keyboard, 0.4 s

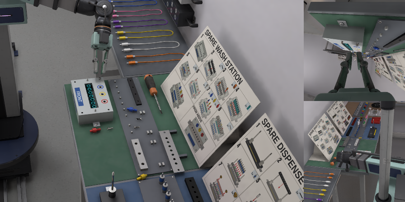R -100 1048 1338, 0 60 -80, 96 21 16, 14. Base. Camera 1137, 6 66 75, 100 -9 0

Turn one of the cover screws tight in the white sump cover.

> f6 s2 i33 q16 j8
